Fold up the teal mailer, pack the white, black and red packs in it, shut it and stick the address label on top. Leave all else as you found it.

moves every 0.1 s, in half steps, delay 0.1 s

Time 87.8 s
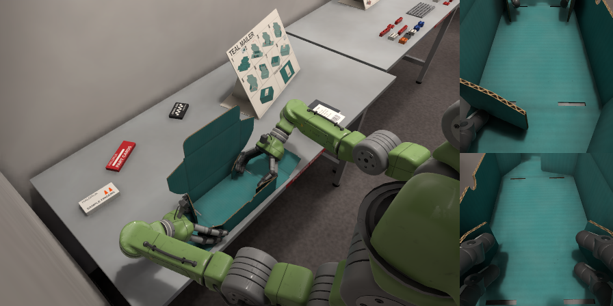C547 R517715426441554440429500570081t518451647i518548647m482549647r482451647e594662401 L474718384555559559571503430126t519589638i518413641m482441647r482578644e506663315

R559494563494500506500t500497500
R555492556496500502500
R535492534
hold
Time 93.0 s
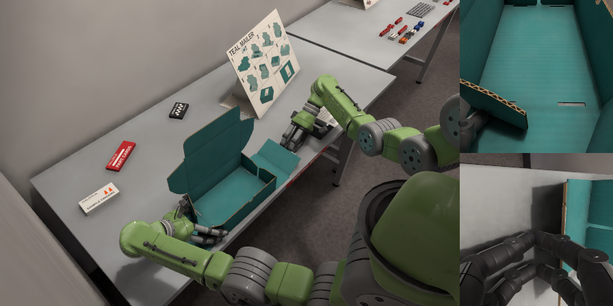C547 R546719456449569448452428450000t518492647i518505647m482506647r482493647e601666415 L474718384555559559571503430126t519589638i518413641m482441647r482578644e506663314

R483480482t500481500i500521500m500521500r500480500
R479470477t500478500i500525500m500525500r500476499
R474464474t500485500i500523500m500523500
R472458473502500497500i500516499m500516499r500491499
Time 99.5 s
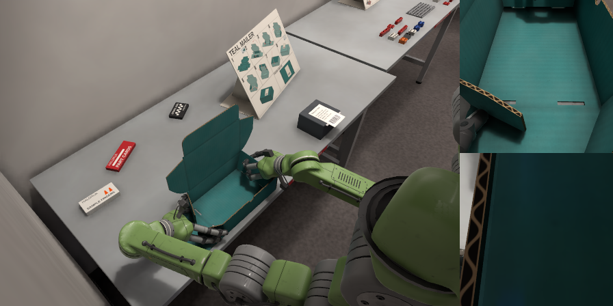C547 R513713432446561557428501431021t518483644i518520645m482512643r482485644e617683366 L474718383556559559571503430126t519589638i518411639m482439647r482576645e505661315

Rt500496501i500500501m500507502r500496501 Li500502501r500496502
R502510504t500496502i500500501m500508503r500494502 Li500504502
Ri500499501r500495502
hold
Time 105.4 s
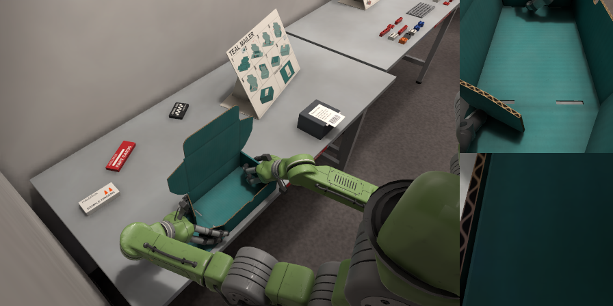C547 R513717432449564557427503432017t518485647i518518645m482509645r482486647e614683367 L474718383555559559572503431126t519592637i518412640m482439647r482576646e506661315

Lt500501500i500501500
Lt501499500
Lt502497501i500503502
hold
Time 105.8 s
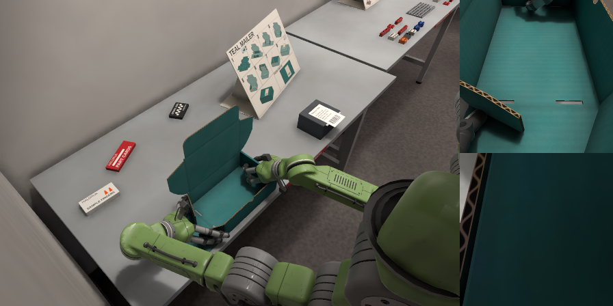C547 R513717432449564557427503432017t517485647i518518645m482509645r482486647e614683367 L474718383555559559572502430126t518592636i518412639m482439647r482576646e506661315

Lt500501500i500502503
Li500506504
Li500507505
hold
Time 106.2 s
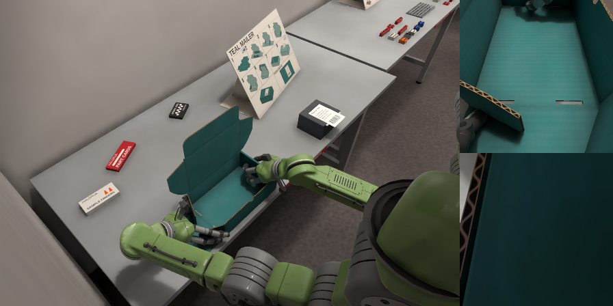C547 R513717432449564557427503432017t517485647i518518645m482509645r482486647e614683367 L474718383555559559572502431126t519593636i518412640m482439647r482576646e506661315

Lt499498500i500507504
R508544505 Lt499497501i500508504
R508532505 Lt500500499i500500499
R508520505 Lt501502499i500499498
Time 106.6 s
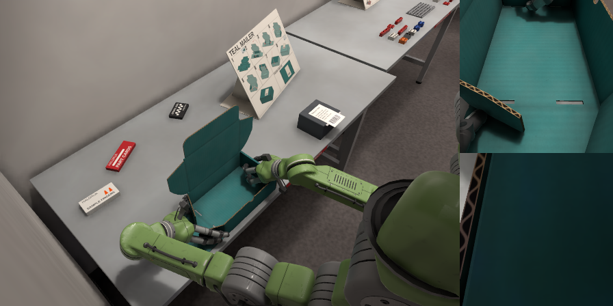C547 R513717432450565557427503432017t517485647i518518645m482509645r482486647e614683367 L474718383555559559572503431126t518591636i518413640m482440647r482576646e506661315

R507508504
R505498503
R503492502 Lt500499501i500500501
R502488504t500504498m500496498r500506497 Lt499496503
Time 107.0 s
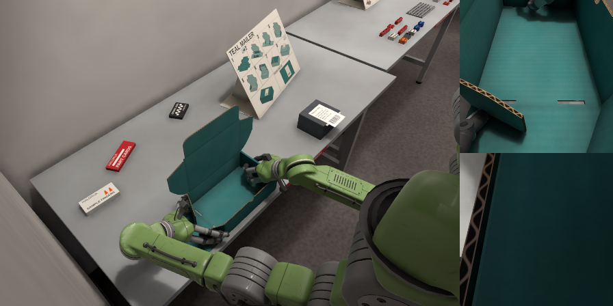C547 R513716432450564558426504432015t518488647i518518645m482513646r482488647e615683367 L474718383555559559572503431126t519593635i518411639m482441647r482577645e506661314

R501490503m500494498
Rm500493497r500505498
hold
hold
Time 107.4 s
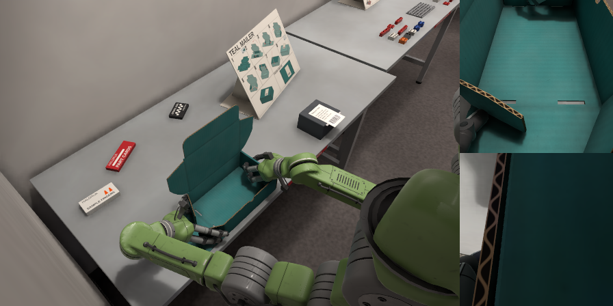C547 R514715432448563558427504431014t518489646i518518645m482513646r482489646e616683366 L474718383555559559572503430126t518590638i518412640m482441647r482577645e506661314

hold
Rt500510496i500489496m500481491r500516493
R499500502t500521489i500473487m500467480r500531482
R499502502t500530481i500462476m500457467r500542469
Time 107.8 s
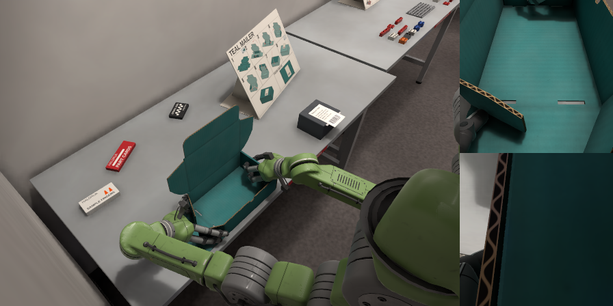C547 R514715432448563558427504431004t518491645i518511643m482510645r482491646e617683366 L474718383555559559572503430126t518590638i518412640m482441647r482577645e506661314

Rt500529481i500469480r500541469
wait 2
R500504500
R500506500
R500508500
R500510500
R500512500
R500514500
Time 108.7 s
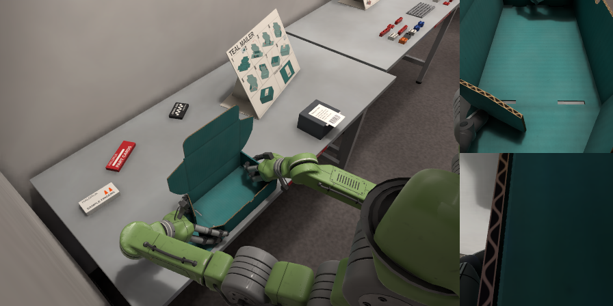C547 R514715432448563558427504431002t518491645i518510642m482510644r482492645e616683366 L474718383555559559572503430126t518590638i518412640m482441647r482577645e506661315

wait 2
R500516500t500523486i500476486m501465476r501534476
R500518500t500520489i500481490m501469481r501530481
R500522500t500517491i500484492m501473484r501527484
R500528500t500516492i500487494m501475486r501525486
R500532500i500488494m500478488r500524486
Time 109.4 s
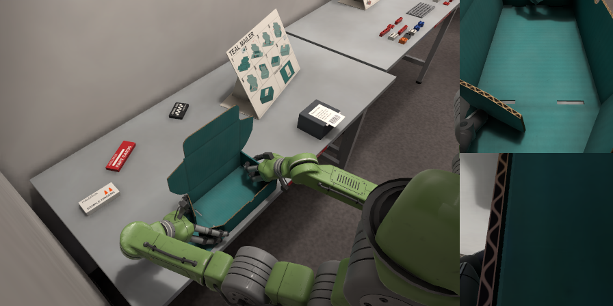C547 R514715432448563558427503431003t518491645i518510642m482510644r482491645e616683366 L474718383555559559572503430126t518590638i518411640m482440647r482576645e506661315

R500536500t501515492i500489495m500479489r500522487
R500540500t501514493i500490496m500480490r500522488
R500544500i500491496m500481491r500521489
Rt500514493i500492496r500521489
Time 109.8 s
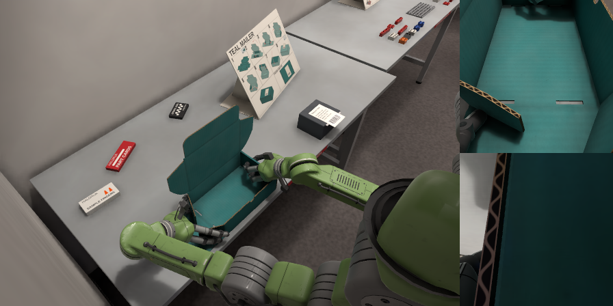C547 R514715432448563558427503431004t518490645i518510642m482510644r482491645e616683367 L474718383555559559572502430126t518590638i518411639m482439647r482575646e506661315

Rm500482491
Rt500513494r500520490
Ri500493497
Rt501512494i500495498m500485493r500518491
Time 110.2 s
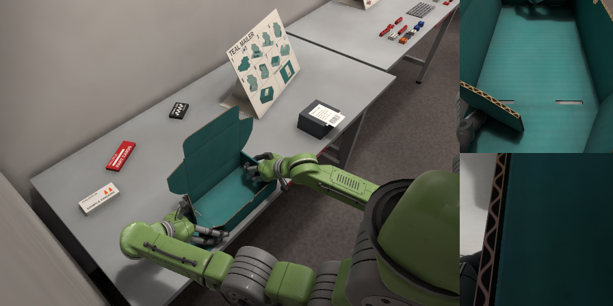C547 R514715432448563558427503431004t518490645i518510642m482510644r482490645e616683367 L474718383555559559572502430126t518590638i518411639m482439647r482575646e505661315

R502546501t501510495i500498499m500488494r500515493
R502548501t501508496i500499500m500490495r500513494
R502550501t501507497i500501500m500491496r500511495
R500550500t501506498i500502501m500492497r500510496
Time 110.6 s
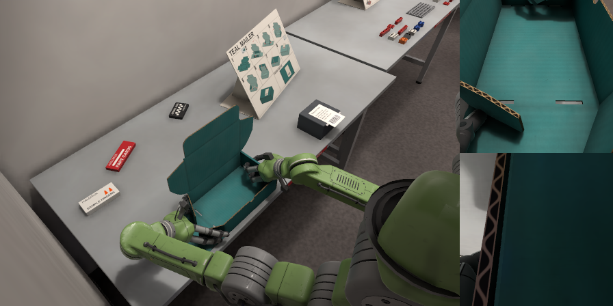C547 R514716432448563558427503432006t518489645i518511642m482510644r482490645e616683367 L474718383555559559571502430126t518590638i518411639m482439647r482575646e505661315

Ri500503501m500493498r500510496
R501548503m500494498r500510497
Rt500506498i500502501r500510497
Rr500509497
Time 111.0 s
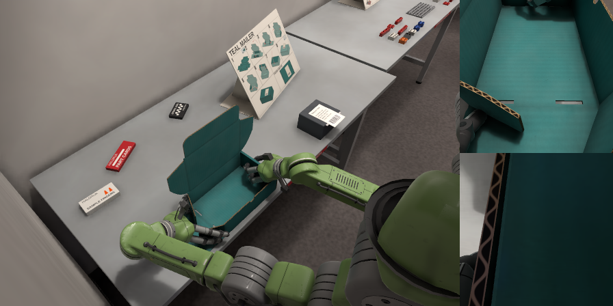C547 R514717432449565557427503431009t518488646i518514643m482510644r482489646e615683367 L474718383555559559571502430126t518590638i518411639m482439647r482575646e505661315

Ri500501501m500495499
hold
hold
R501536503t501510495i500494497m500489495r500516493 L500504500497502493500t501504497m500503501
R501528503t501516492i500486493m500481490r500524488 L493492496500502493500t502505496i500501500
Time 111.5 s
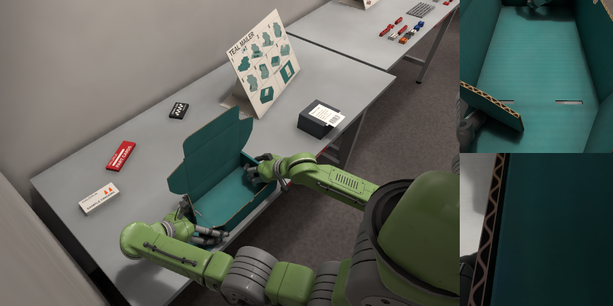C547 R514717432449565557427503431010t518488646i518515644m482510645r482489646e615683367 L474718383556559559571502430126t518590638i518411639m482439647r482575646e505661315

R501522503t501517492i500486494 L481488488506502490500i500501500m500505501r500499500
R501516503i500490496 L474492481509500489500t500501499i500501500
Rm500481490r500523488 L471498475510500488500t499499501m500502500r500498501
L474502474509500489500m500501500
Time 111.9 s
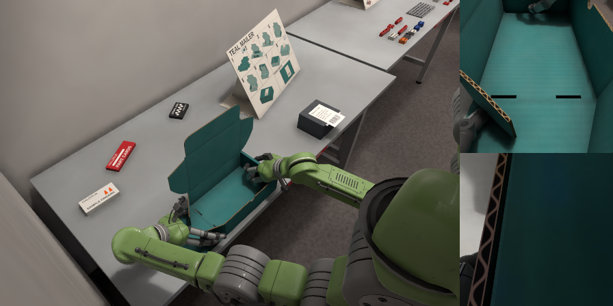C547 R514717432449565557428504431004t518490645i518510642m482510644r482490645e616683367 L471716379560552561571500430126t519594634i518412639m482442648r482574646e499658314

L484502485506500494500i500500501
R501516503 L496502495
hold
hold
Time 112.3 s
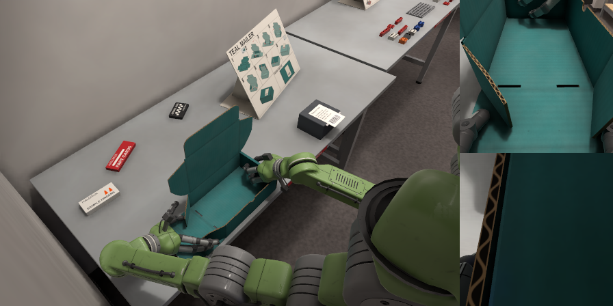C547 R513717432449565556428504431004t518490645i518510642m482510644r482490645e616683367 L468716376562547563571500430126t518593635i518411640m482442648r482574647e496657313

R502500501500500500500 L502500501i500500499r500498500
Li500499499
Li500500499
hold
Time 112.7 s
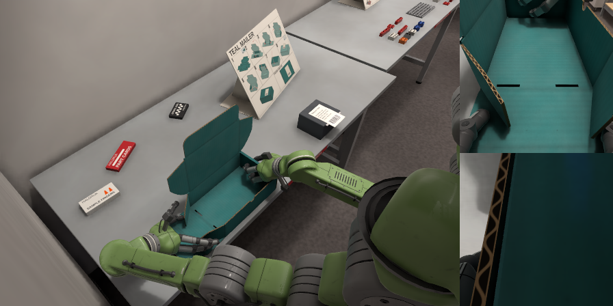C547 R513717432450566556428504431004t518491645i518511642m482510644r482491645e615683367 L467716377562548563571500430126t518593636i518412640m482442648r482572647e496657313

Li500501500
Re504490498 Lr500499501e493488503
R503508499503500507500
R502514501506500513500 L503498499501500498500
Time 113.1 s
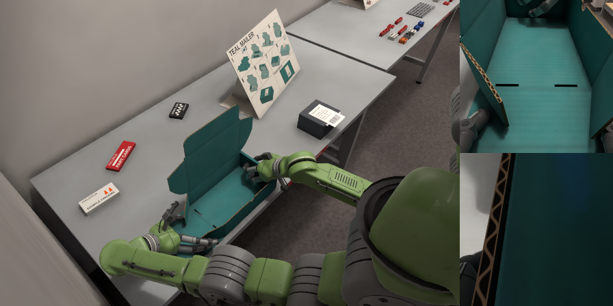C547 R513717432449565556428504431004t518491645i518511642m482510644r482491645e616682366 L467716376562547563571500430126t518593636i518413640m482442648r482572647e495655313

R503516499 L504498500
R503518502505498508500
hold
R503518502505500508500
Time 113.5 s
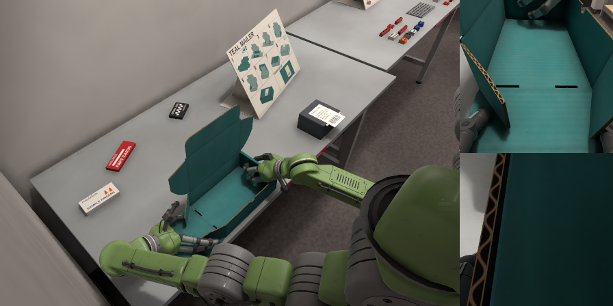C547 R513716432448564556428503430004t518491645i518511642m482511644r482491645e617682366 L468716376562547563571500430126t518593636i518413640m482442648r482572647e495655313

Lt500492505i500502501m500502499r500500499
L502500501t500484509i500510505
Lt500490506i500510505m500503499r500499499
Lt500494504i500511505r500497501
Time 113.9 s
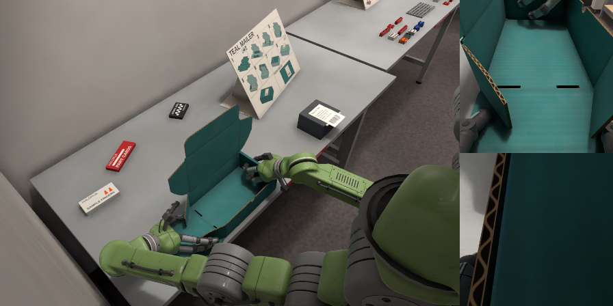C547 R513717432448564556428502430004t518491645i518511642m482511644r482491645e616682366 L468716376562547563571500430126t518582642i518418642m482444647r482572646e495655313

Lt500497501i500508503r500496501
Li500506502r500494501
Lt500498501i500505501r500495501
Lt500496501i500504501
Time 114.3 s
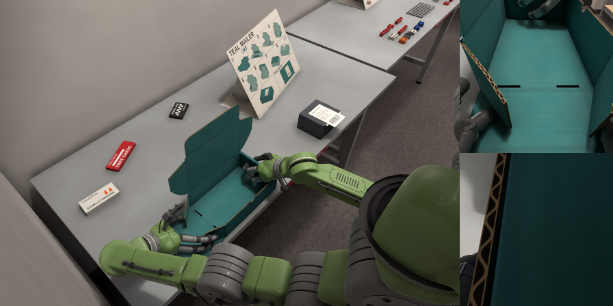C547 R513717432448564556428502430004t518491645i518511642m482511644r482491645e616682366 L468716376562547563571500430126t518578644i518428646m482446646r482568647e495655313

Lt500495502i500504501
Li500504501
Lt500496501r500498501
Li500503500
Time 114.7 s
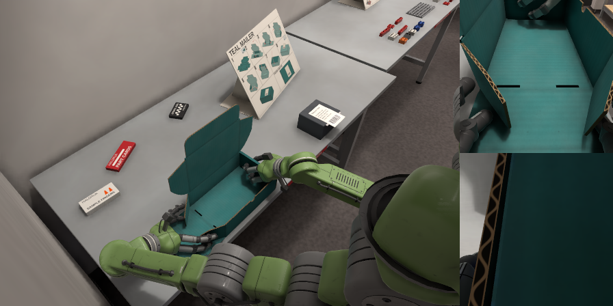C547 R513717432448564556428502430004t518491645i518511642m482511644r482491645e616682366 L468716376562547563571500430126t518574646i518432647m482446646r482567647e495655313

Lt500498500i500503500
Lt500497500
Lt500496501i500503500
Lt500494501i500503500
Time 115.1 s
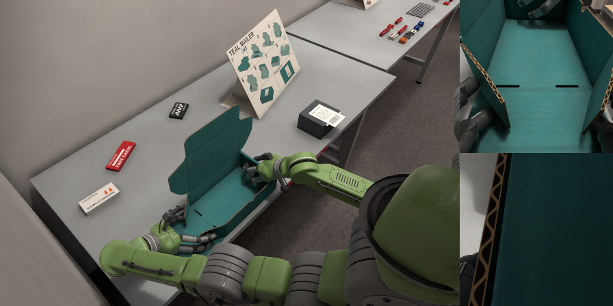C547 R513717432448565556428502431004t518491645i518511642m482511644r482491645e616682366 L468716376562547563571500430120t518572645i518436647m482446646r482566648e495655313

L500498500t500492502i500503500
Lt500490503i500503500
Lt500488503i500503500
Lt500489502i500503500
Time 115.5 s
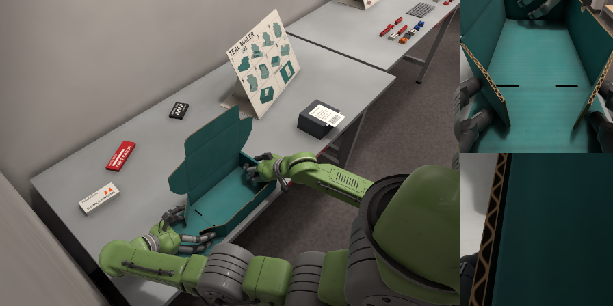C547 R513717432448565556428502431004t518491645i518511642m482511644r482491645e616682366 L468716376562547563571500430109t518565648i518439647m482446646r482566648e495655313

Lt500493501i500503500
R504516500 Li500503500
Lt500496499r500499499
Lt500499499i500503499
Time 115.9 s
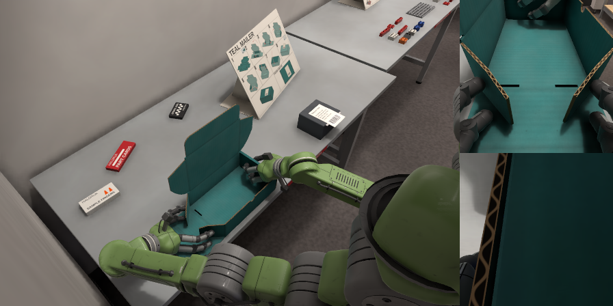C547 R513717432448564556428502431004t518491645i518511642m482511644r482491645e616682366 L468716376562547563571500430102t518560647i518442647m482446646r482565648e495655313

Lt500501498r500498499
Lt500500498i500503499r500497500
Lt500498499i500505500r500496500
Lt500493500i500507500r500496500
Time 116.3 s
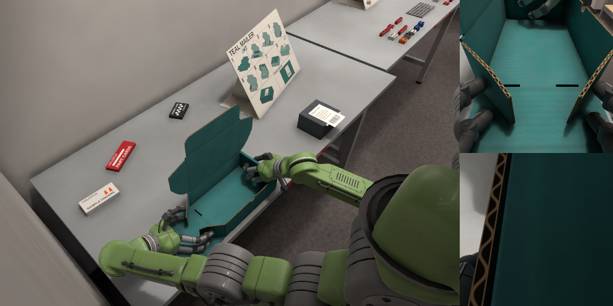C547 R513717432448564556428502430004t518491645i518511642m482511644r482491645e616682366 L468716376562547563571500430101t518562645i518445646m482446646r482562647e495655313

Lt500488502i500507501r500496500
Lt500483502i500506501r500496500
Lt500483502i500503502r500496500
Lt500486500i500499501r500496499
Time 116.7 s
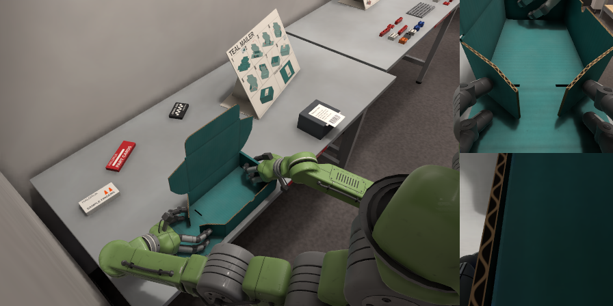C547 R513717432448564556428502430004t518491645i518511642m482511644r482491645e616682366 L468716376562547563571500430081t518547647i518450647m482446646r482557647e495655313

Lt500493499i500496500
Lt500505499i500492499r500498500
Lt500516498i500491498
Lt499522498i500497499
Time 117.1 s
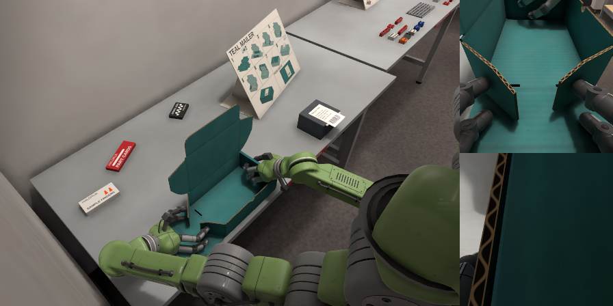C547 R513717432448564556428502430004t518491645i518511642m482511644r482491645e616682366 L467716376562547563571500430089t518549646i518443647m482446646r482554647e495655313

Lt499520497i500502500
Lt500513498
Lt501502500i500504500
Lt501491502i500506500
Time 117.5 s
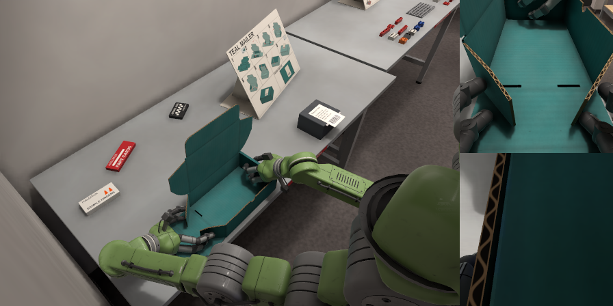C547 R513717432447564556428502430004t518491645i518511642m482511644r482491645e616682366 L468716376562547563571500430106t518567644i518445646m482446646r482554647e495655313

Lt500487503i500507501
Lt500486502i500506501
L503500502t500493501i500503501
L509500508t500504499i500498499
